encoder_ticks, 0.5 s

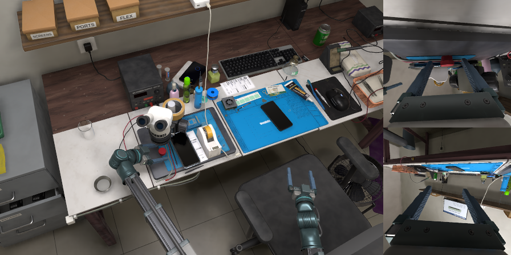R joints -18 3 23 -24 -17 24, 682 4 958, 95 18 -27, -19 98 0, 80. L joints 55 141 141 54 -90 -90, 605 615 882, 66 -47 -58, 58 81 0, 74. Torso joints 532. Camera -30 289 2191, 52 15 -84, 33 -94 3
1846,3,23,1780,1856,2324,80,2668,141,141,2666,1026,1021,74,532

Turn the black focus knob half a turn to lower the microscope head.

1846,3,23,1781,1856,2324,80,2711,133,133,2706,1035,1029,74,532
